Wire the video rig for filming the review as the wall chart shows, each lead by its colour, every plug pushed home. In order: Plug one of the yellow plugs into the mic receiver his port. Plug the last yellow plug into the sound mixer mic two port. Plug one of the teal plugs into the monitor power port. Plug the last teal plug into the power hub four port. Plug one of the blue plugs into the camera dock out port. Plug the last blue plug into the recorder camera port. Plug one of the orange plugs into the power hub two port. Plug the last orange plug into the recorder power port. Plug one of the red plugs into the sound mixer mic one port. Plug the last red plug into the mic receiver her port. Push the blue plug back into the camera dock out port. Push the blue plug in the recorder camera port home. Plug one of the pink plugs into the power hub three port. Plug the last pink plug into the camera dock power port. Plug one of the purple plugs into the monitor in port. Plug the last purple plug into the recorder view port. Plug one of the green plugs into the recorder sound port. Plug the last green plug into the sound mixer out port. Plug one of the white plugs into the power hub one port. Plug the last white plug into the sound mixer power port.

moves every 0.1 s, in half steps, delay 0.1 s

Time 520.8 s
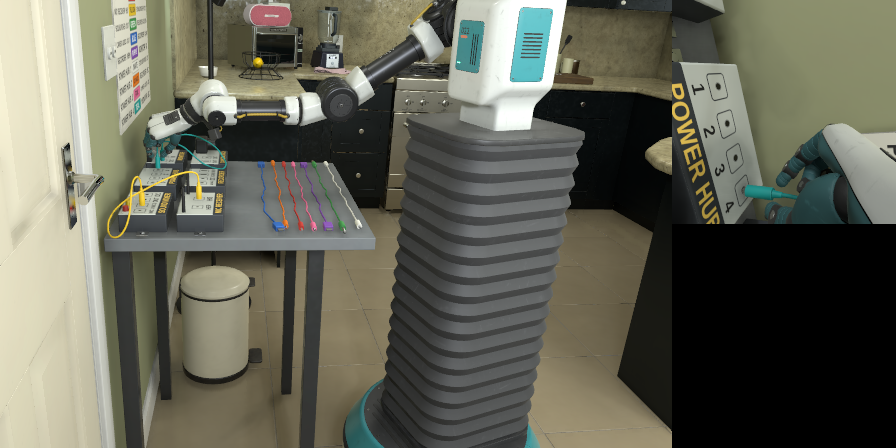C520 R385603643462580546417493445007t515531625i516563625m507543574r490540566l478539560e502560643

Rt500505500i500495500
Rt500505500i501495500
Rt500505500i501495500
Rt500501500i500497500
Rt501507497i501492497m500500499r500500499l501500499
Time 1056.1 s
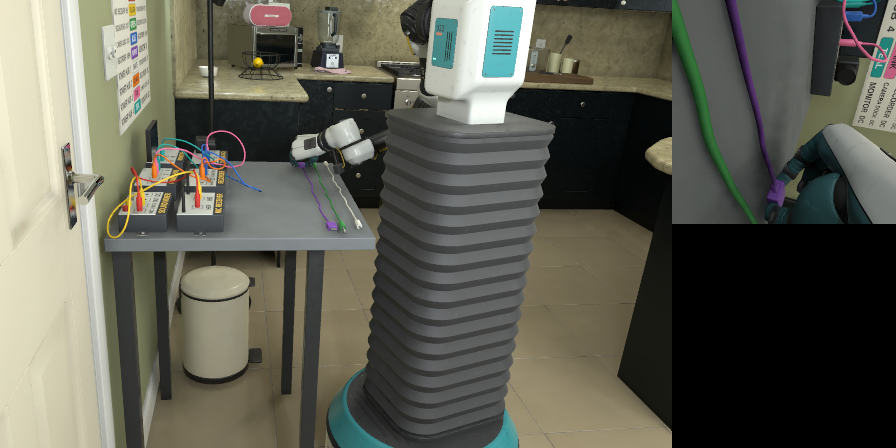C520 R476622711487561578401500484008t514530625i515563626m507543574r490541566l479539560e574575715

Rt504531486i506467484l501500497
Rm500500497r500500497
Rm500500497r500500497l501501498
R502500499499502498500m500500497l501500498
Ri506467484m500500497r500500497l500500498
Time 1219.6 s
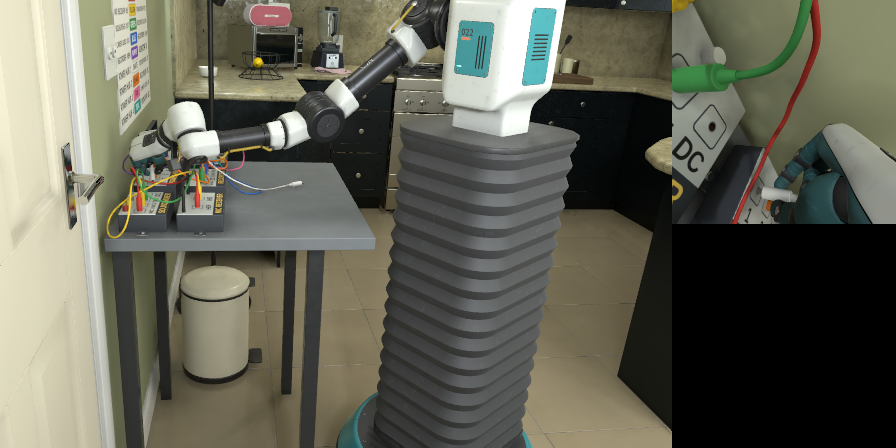C520 R390607614493574566400498492000t510536625i516558626m506544567r490542560l479540554e492566612

Rt502507498
Rt503513496i503486495
Rt504521492i504478491m500500499r500500499l500501499
R506500501t504524490i505475488m500501498r500501498l500501498
R507500502t503523491i503475489m500500497r500501497
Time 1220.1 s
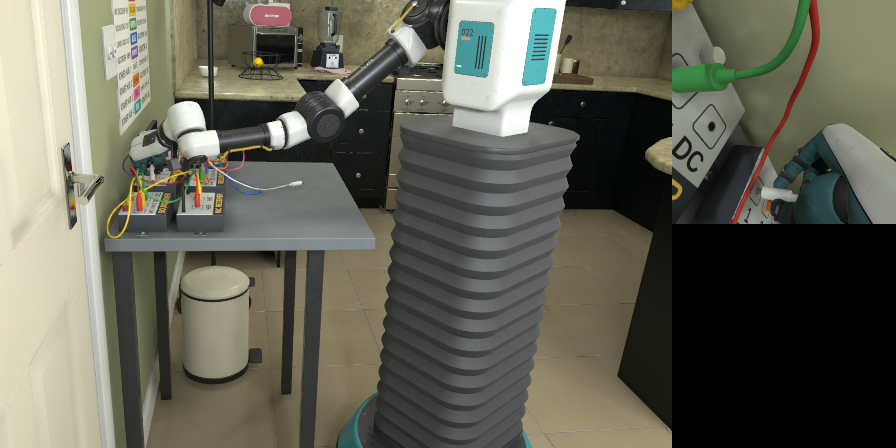C520 R390607614493575566400498492000t511537624i517558626m506544567r490542560l479540554e492566612

R507500502m500500497l500501498
Ri504475488m500501498r499501498
Rt503522491i503475488
hold
hold
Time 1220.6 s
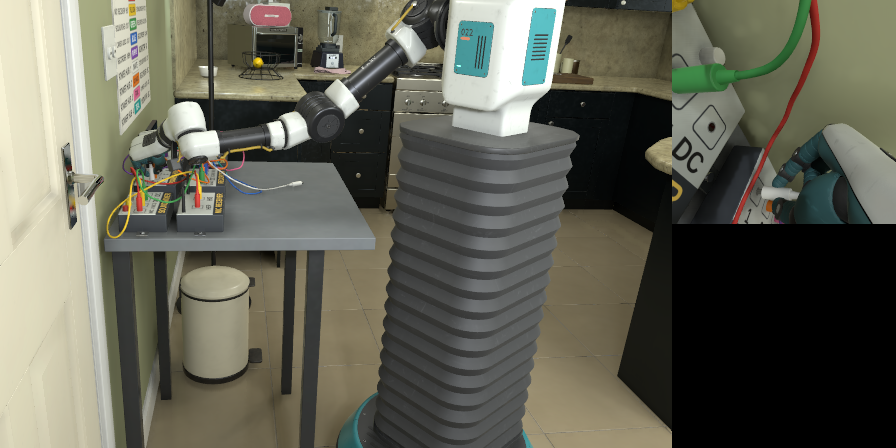C520 R390607614493575566400498492000t510538624i518558626m506545563r490543556l478542551e492567612

hold
R508500504
R510500503t503521491i504474488m500500499
R511502504
hold
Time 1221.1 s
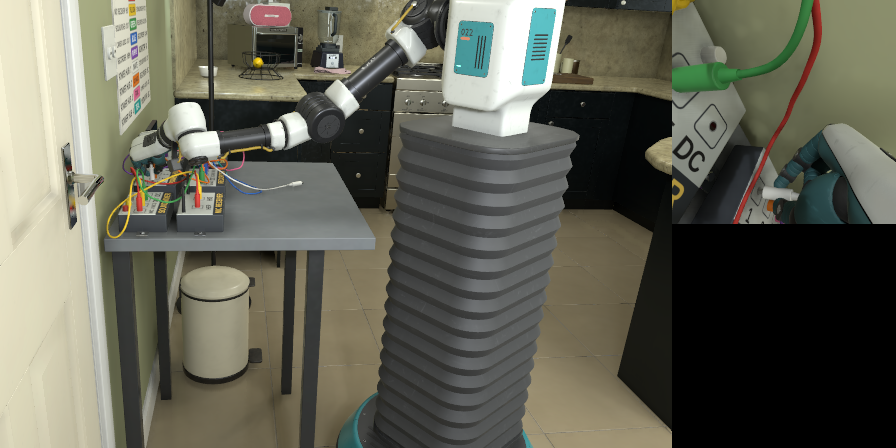C520 R390607614493575566400498492000t509538624i517558626m506545563r490543556l478542551e493567612

Rt501521492
hold
hold
R509504506
R511504504
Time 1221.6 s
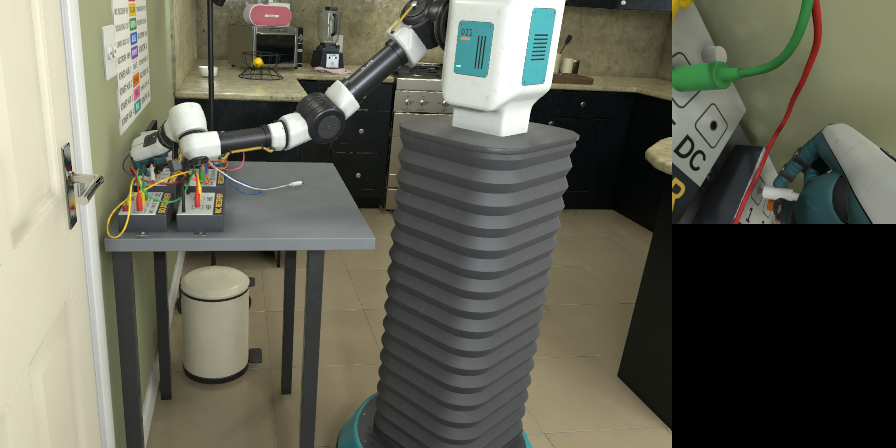C520 R390607614492575566400497492000t508538624i517558626m506545562r490543556l478542551e493567613

R511506504
R511506504
hold
hold
hold
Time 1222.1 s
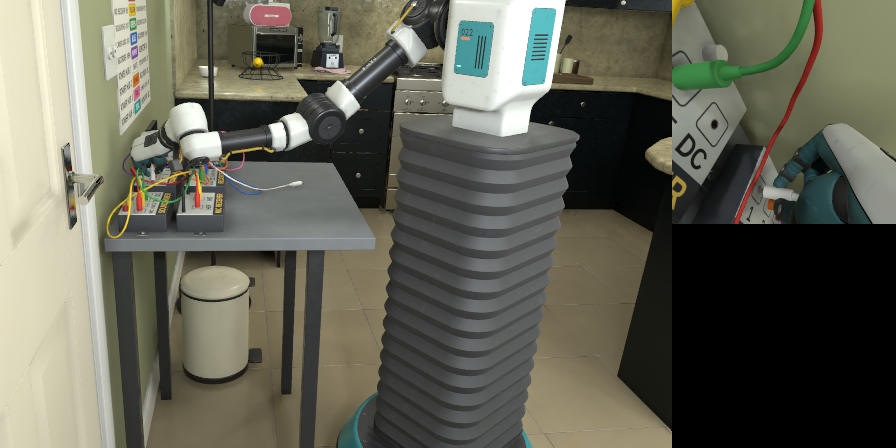C520 R390607614492575566400497492000t508538624i517558626m506545562r490543556l478542551e493568613

R511506504
R511508504
hold
hold
hold
R508506504t503516494i503478491r500500499l500500499
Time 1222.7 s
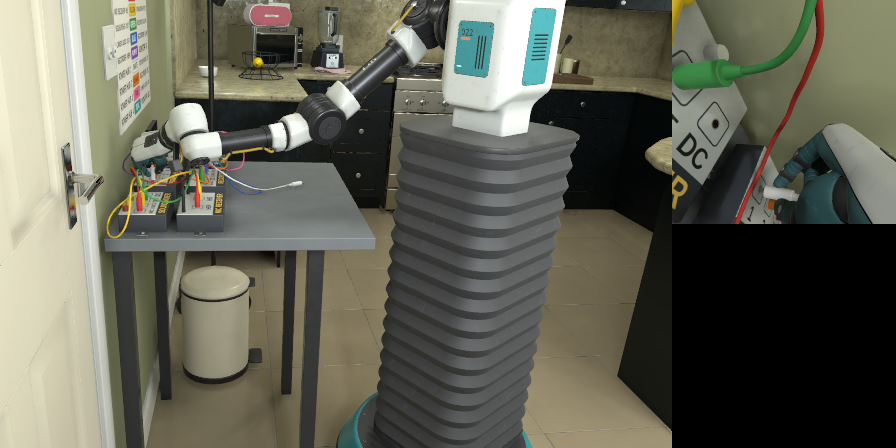C520 R390608614492575566400497492000t508538624i517558626m506545562r490543556l478542551e493568613

R507504502t503513495i502482493
R506500501t504511496i503484494
R504500499t504510497i503486495
R503500500t503509498i502487496
Rt503509498i501489497
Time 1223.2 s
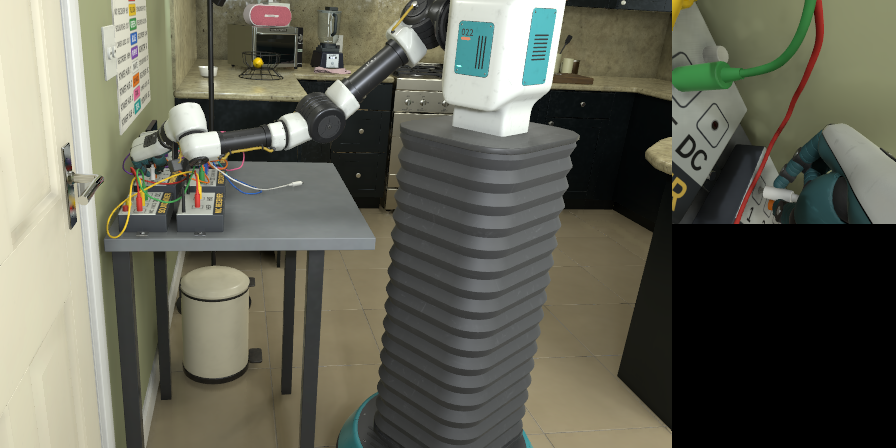C520 R390608614493575566400498492000t509537624i517558626m506545562r490543556l478542550e493567612

Rt503508498
Rm500500501l501500501
Ri501490497r500500501
R506502501501502502500t503507498
R506502501500506507500m500499501
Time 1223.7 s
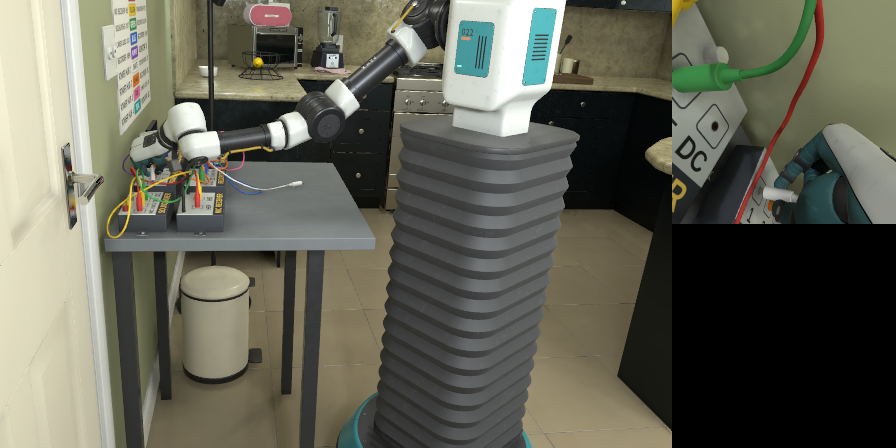C520 R390608614493575566400498492001t509536624i516558626m506545563r490543556l478542551e492567612

R506504501498510511500r500500501
R504504502497510512500m500500501l500499501
R504502502497510512500m500500501
R502500503498510514500i502491497
R504498502500512513500
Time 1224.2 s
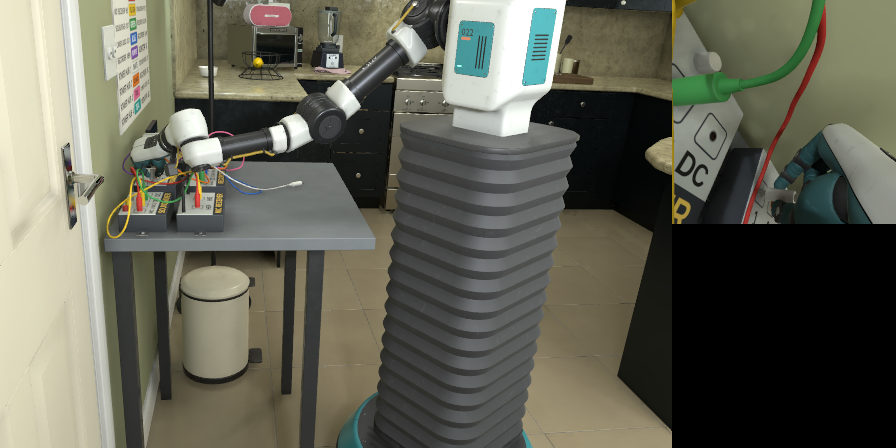C520 R390608614491575566401489499000t510536624i516558626m506544564r490543557l478541552e493567611

R504498502500512513500
R504498502497508510500
R504498502498504507500
hold
hold
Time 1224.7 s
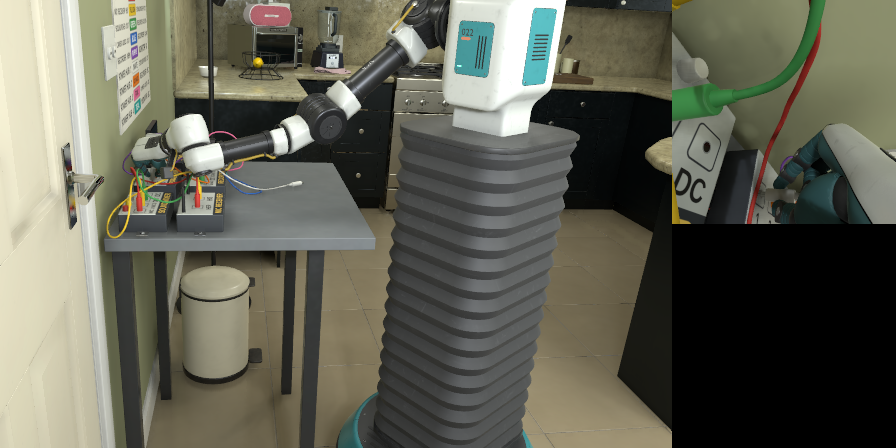C520 R390608614490575565402481506000t509536624i517558626m506544565r490543557l478541552e493567610

R503500500500500503500
R503500500500500507500
R504500502500500510500
R504498502497500510500
R503498500498500507500
